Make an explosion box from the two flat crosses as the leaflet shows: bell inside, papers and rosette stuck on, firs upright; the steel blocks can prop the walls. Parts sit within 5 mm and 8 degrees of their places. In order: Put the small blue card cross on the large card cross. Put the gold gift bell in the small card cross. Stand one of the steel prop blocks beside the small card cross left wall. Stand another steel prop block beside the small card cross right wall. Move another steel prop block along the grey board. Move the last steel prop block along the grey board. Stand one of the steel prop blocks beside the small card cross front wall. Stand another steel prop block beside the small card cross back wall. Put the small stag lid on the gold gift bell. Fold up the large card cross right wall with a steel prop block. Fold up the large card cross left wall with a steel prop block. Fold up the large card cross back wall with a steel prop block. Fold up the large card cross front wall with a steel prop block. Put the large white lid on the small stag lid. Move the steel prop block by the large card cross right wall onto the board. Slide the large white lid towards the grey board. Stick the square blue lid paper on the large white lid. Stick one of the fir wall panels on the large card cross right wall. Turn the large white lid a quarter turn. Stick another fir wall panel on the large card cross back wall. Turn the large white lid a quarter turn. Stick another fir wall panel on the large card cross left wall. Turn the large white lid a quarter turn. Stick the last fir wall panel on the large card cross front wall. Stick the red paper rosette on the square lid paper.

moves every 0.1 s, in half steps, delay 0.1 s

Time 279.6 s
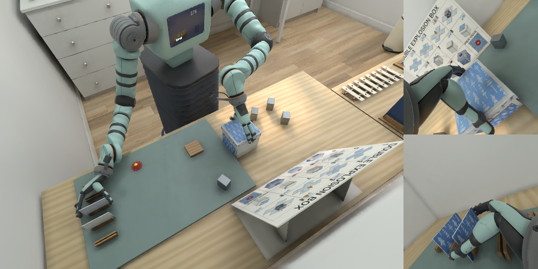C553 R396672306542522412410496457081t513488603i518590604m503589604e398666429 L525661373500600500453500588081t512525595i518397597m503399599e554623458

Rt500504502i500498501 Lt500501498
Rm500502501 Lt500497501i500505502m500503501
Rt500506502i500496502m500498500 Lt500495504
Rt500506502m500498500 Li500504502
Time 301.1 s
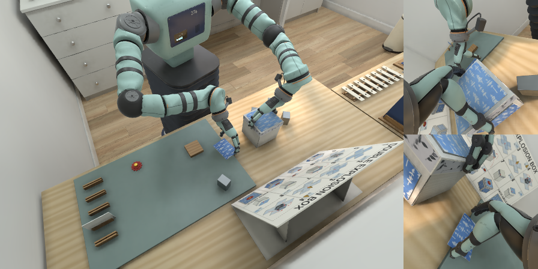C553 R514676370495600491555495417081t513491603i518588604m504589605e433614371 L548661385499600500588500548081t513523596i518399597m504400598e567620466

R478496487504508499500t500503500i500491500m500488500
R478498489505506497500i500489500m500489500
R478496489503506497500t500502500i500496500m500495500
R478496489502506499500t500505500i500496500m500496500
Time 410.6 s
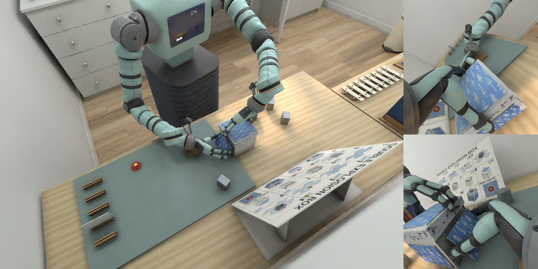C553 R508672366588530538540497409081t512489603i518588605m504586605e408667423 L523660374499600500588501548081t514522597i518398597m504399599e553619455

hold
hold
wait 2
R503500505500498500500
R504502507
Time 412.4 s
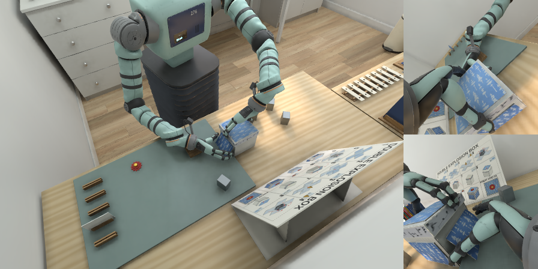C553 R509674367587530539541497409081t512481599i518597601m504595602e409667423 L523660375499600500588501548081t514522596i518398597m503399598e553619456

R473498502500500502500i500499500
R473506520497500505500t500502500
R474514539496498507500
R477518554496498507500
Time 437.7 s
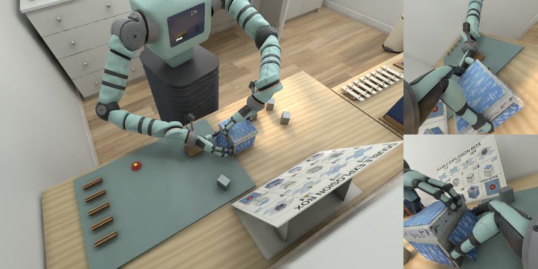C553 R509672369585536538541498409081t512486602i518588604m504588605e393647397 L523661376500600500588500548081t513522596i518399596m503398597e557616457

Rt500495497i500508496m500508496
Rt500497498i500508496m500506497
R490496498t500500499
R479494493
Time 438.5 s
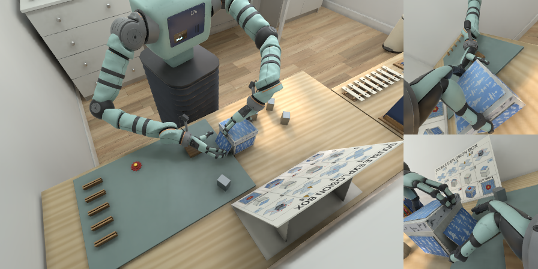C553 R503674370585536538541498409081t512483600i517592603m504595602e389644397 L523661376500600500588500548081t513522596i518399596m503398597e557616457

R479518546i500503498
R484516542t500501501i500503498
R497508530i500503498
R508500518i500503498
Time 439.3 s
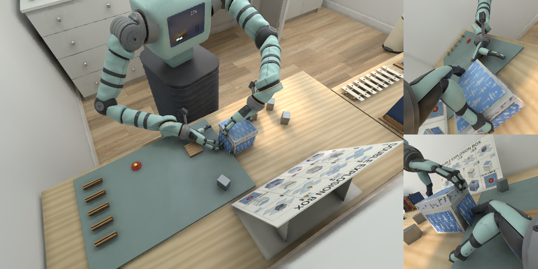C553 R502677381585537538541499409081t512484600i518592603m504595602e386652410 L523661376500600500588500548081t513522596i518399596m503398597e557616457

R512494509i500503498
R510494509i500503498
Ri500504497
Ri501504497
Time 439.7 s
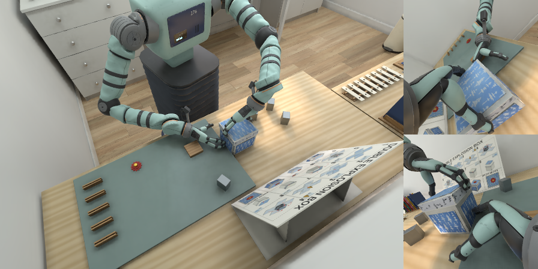C553 R504677383585537537541499409081t512484600i517593603m504595602e388654411 L523661376500600500588499548081t512522596i518399596m503398597e557616457

Ri502504496
Ri502505495
Ri502504495
Ri502503496
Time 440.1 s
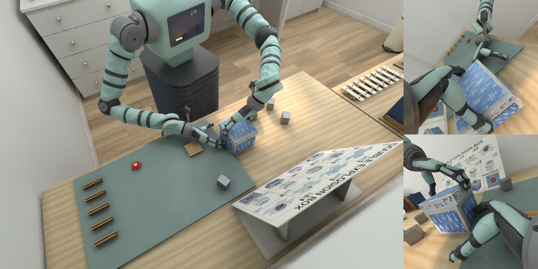C553 R504677383585537537541499409081t512484600i518596599m504595602e388654412 L523661376500600500588500548081t512522596i518399596m503398597e557616457

Ri501500500
R489492495i500498503 L501498504
R472484487 L505498505t501500500
R457470480i499498503 L505496505i500502501
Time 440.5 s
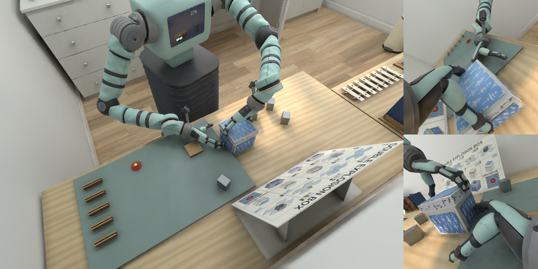C553 R502676382585537538541499409081t512484600i519597599m504595602e387653411 L523661377500600500588500548081t512522596i518398596m503398597e557616457

R449456474498500500500 Lt500501500i500501500
R456456476 Lt500501499i500499499m500499499
R471466485 Lt499502498i500498498m500497498
R485478494 L501484504t500503498i500497498m500496497
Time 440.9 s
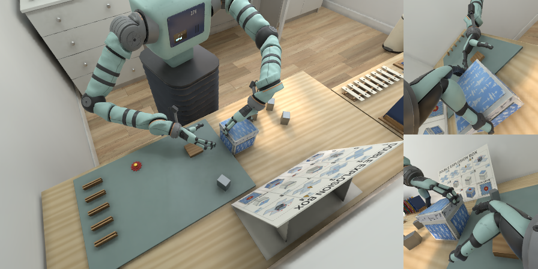C553 R493668376585537537541498409081t512484600i518596601m504595602e378643406 L524661377500600500588500548081t513523596i518397595m503398597e557616457

L501468504t500505496i500495497m500495496
R500496502 L505460505t501505496i500496497m500496497
L510456509500498500500
L528464519500482500500
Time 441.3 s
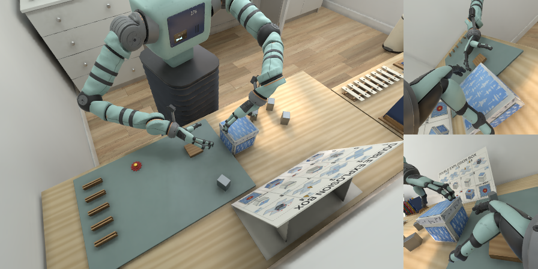C553 R491667376585537537541498409081t512484600i518596601m504595602e376640405 L524654377500600500588499548081t512528592i518393592m503392593e559614457

L549476530500462500500
L566482542500450502500
L576480546500444502500
L577480547500444500500
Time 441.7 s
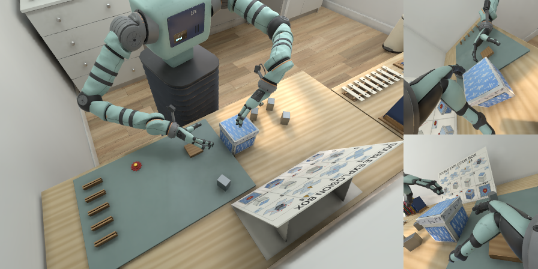C553 R491667376585537537541498409081t512484600i518596601m504595602e376640404 L536649384500600500569500572081t513530590i518392591m503392593e571612467

L574480546500448500500
L557486536500458502500
L538490523500472500500
L522494513500486500500
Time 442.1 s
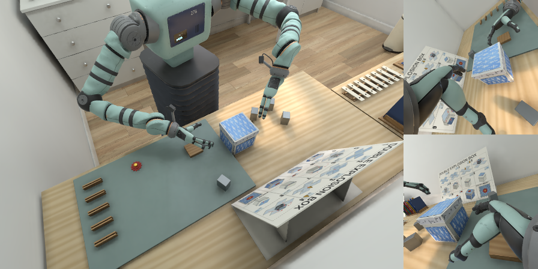C553 R491667376585537537541498409081t512484600i518596601m504595602e376640404 L551646392500600499540501592081t513530590i518392591m503392593e582609481

L507496506
hold
hold
hold
Ri499499500m500497500
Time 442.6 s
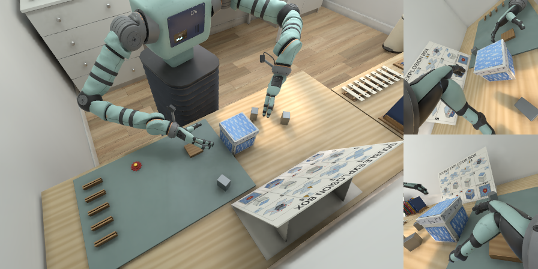C553 R491667376585537537541498409081t512484600i518596601m504595602e376640404 L552646392500600499536501593081t513530590i518392591m503392593e583608484

Rt500501501i498497501m500481500
Rt500504502i496495502m500452485
Rt500505502i496495502m501447466
Rt501505502i497496502m502464464
Rm502486477
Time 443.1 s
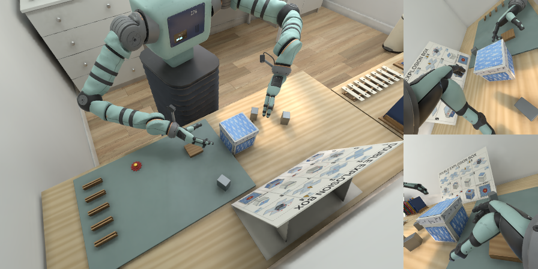C553 R491667376585537537541498409072t512487602i514591603m503551590e376640404 L552646392500600499536501593081t513530590i518392591m503392593e583608484

Rt500501501m501497492
Rm500498495
Rt500506501i500498500
R486494497t500510499i500493502
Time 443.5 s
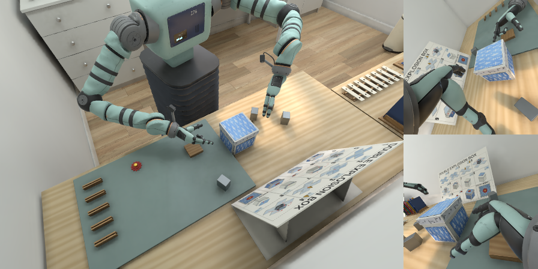C553 R491667376585537537541498409062t513489603i513589604m505537566e376640404 L552646392500600499536501593081t513530590i518392591m503392593e583608484

R471492491500500502500t500512495i500489496
R463492491495510511500t500513489i500485489m500500499
R459492492490522526500t500512488i500487486e480534561
R442492485488532536500t500512491i500490490
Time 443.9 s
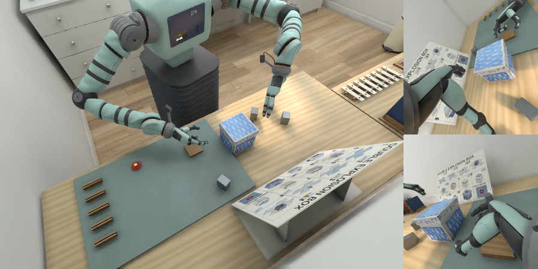C553 R486666374585541534538498408041t513503600i513576602m505536563e372637406 L552646392500600499536501593081t513530590i518392591m503392593e583608484

R423492476489536540500t501510495i501491496
R412492471490538545500t500501499i500499500m500500499
R411492469494538546500t500501500i500499500m501500500
R413492469498538545500t500499500i500499500m500500501
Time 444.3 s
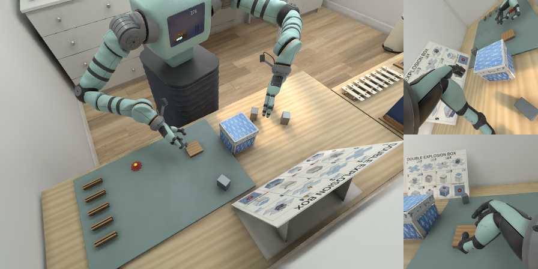C553 R470666368574567510515499401024t514514591i514565592m505537562e367641419 L552646393500600499536501593081t513530590i518392591m503392593e583608484

R413494469500538545500t500503499i500495499m500500499
R413494469501538548500m500500497e494472474
R413492469506538546500i500498500m500501500
R411492467510538545500t500501500i500499500m500500501
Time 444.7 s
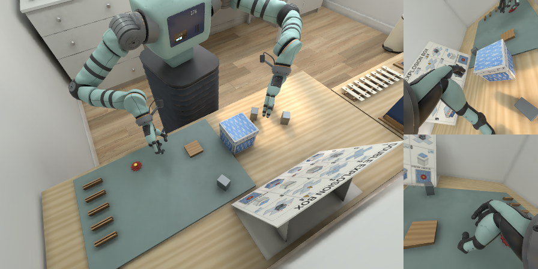C553 R450666361548587493487499401022t513515590i514562591m505537561e364636418 L552646392500600499536501593081t513530590i518392591m503392593e583608484

R414494466512536546500t500499500
R417496466515534542500t500499500i500499500
R423494470516532539500t500501500i500501500
R442494476512526529500i500501500
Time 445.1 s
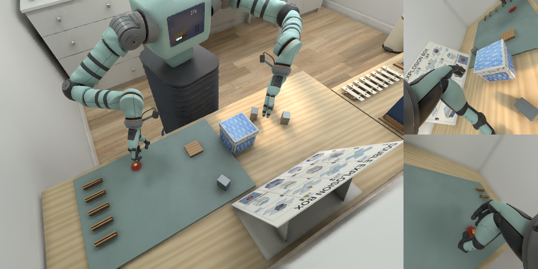C553 R430666353516598493461500408021t513516590i514561591m505537562e364630410 L552646392500600499536501593081t513530590i518392591m503392593e583608484

R462494485508518520500
R481494494
R494496501501502504500
hold
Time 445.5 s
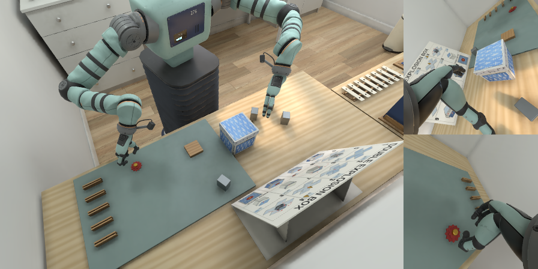C553 R420665350501600499449499414020t513517590i514562591m505537562e365626405 L552646392500600499536501593081t513530590i518392591m503392593e583608484

R500496502
hold
hold
R499512504
R497528505500502500500
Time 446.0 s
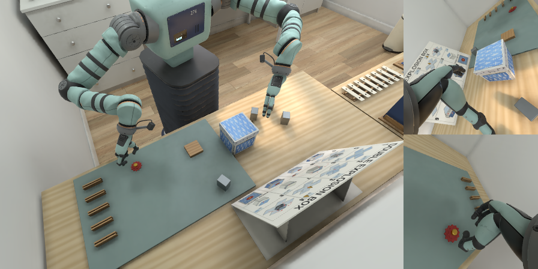C553 R420666349500600499449499414020t513517590i514562591m505537562e366626405 L552646392500600499536501593081t513530590i518392591m503392593e583608484

R497542505502502500500
R497550503
R499544504
R499534504
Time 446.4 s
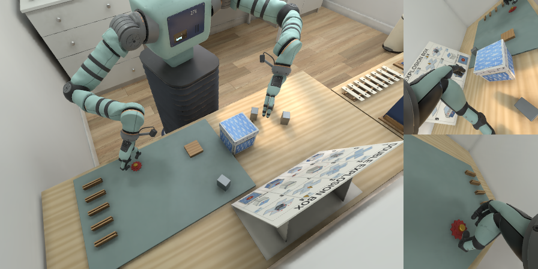C553 R419676350500600500448500415020t513517590i514562591m505537562e366630407 L552646392500600499536501593081t513530590i518392591m503392593e583608484

R501526504
R501518502
hold
R500498502
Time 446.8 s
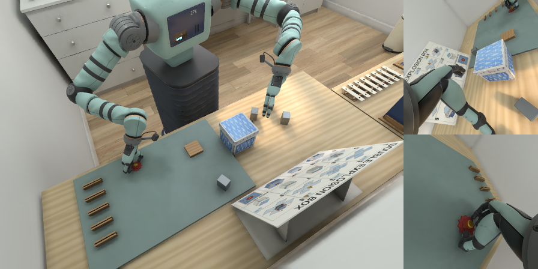C553 R420682350500600500448500415020t513517590i514562591m505537562e367633409 L552646392500600499536501593081t513530590i518392591m503392593e583608484

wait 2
Rt501505500i501495500
hold
Rt500503500
Rt500499500i499500500
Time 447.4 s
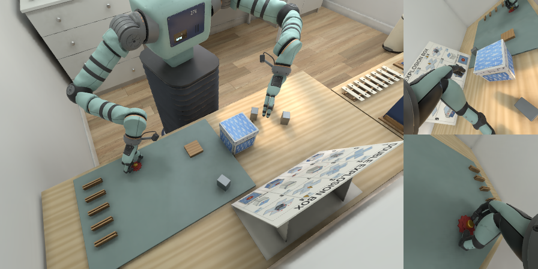C553 R420682350500600500448500415016t514519591i514559591m505537562e367633409 L552646392500600499536501593081t513530590i518392591m503392593e583608484

Rt500501499i500498499m500500499
Rt500503499i500497499m500500497
hold
Rt501504499i501497499m500500497
Rm500500497
hold
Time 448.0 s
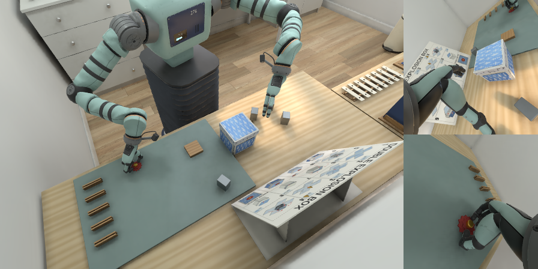C553 R420682350500600500448500415016t514519590i514558591m505537558e367633409 L552646392500600499536501593081t513530590i518392591m503392593e583608484

Rm500500497
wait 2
R500492500t500503499m500501498
R500484500
R500480502
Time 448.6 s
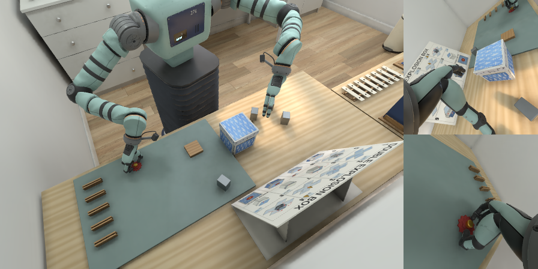C553 R420681350500600500448500415016t514520590i515558591m505537555e367633409 L552646392500600499536501593081t513530590i518392591m503392593e583608484

R501478504
R499474504
R500464502
R500444502e496474483
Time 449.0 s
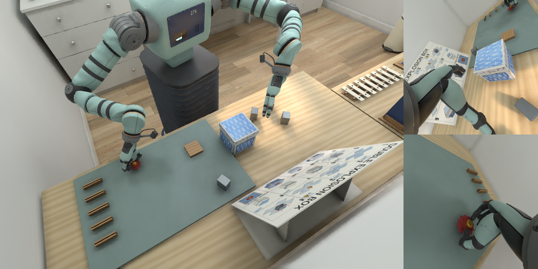C553 R420677350500600500448500415016t514520591i515558591m505538554e367632408 L552646392500600499536501593081t513530590i518392591m503392593e583608484

R501420502t500502499i500497500m500499501e493460476
R509402504m500499502e497448467
R521396507500498500500
R544422514500484500500m500500502
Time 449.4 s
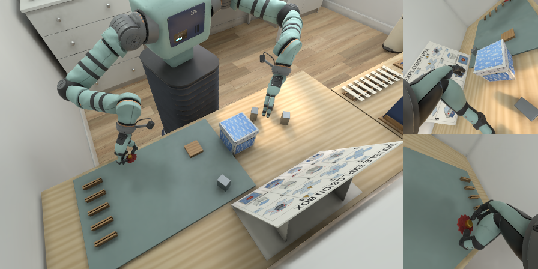C553 R420661350500600500448500415015t514520590i514558592m505537555e365623404 L552646392500600499536501593081t513530590i518392591m503392593e583608484

R569458520500470500500t500503500i500497499m500500501
R593480524502462500500t500501501i500499501m500500507e548508454
R610488530502456500500t500504501i500496501m500500506e565528449
R617490533500454498500i500496501e575536452
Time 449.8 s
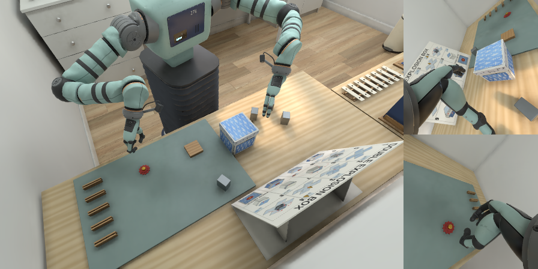C553 R434651354499600500465500406010t514523590i515554591m505537558e371617394 L552646392500600499536501593081t513530590i518392591m503392593e583608484

R616490533500456498500t501504500i501495500e580540457
R573492521500472498500t501503500i501495500e555528476 L499496504500500500500
R526494510t501503500i501495500 L499496504
Ri500495500
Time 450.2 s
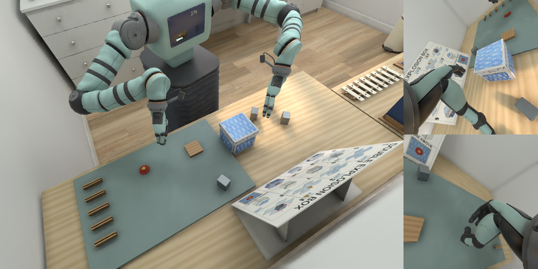C553 R456649359499600500493500400004t515526591i515550592m505537562e385624385 L552646392500600500536501593081t513530590i518392591m503392593e583608484

Rt500503500i501495500
Rt500503500i501495500
Rt500501500i500501500
R489496495500492500500t499495500i498511500
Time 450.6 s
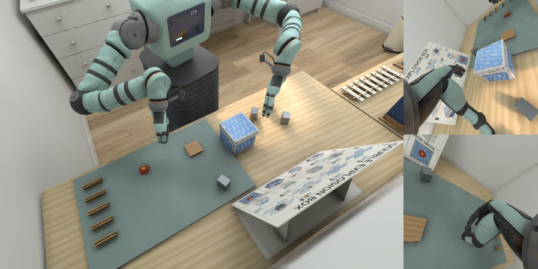C553 R456649359500600500494500400000t515529591i516544592m505537562e385624385 L552646392500600500536500593081t513530590i518392591m503392593e583608484

R468496486500482500500t499489500i497517500
R438498473500466500500t499488500i498515499
R412498461500450500500e425540592
R406502456498440500500e437542594
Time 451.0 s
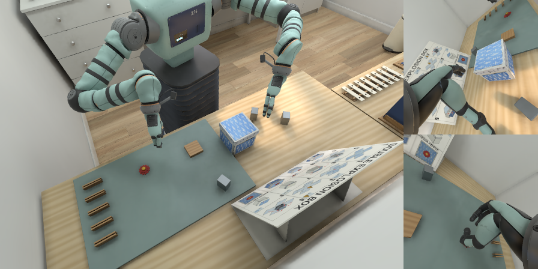C553 R450649356500600501508501400014t514521591i514558592m505537562e377627393 L552646392500600500536501593081t513530590i518392591m503392593e583608484

R415510460498440500500e460536577
R435536469498458501500i500501500
R458568478498482501500
R478570491
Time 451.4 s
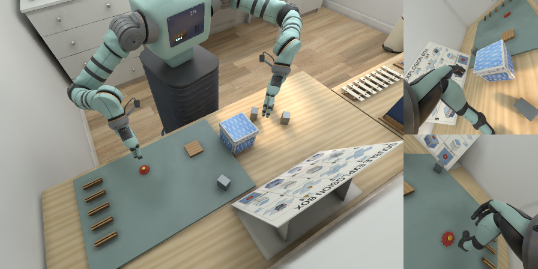C553 R431653347500600501546501411019t514517591i514561591m505537562e367636411 L552646392500600500536501593081t513530590i518392591m503392593e583608484

R492550500
R499526504
R501508504
hold
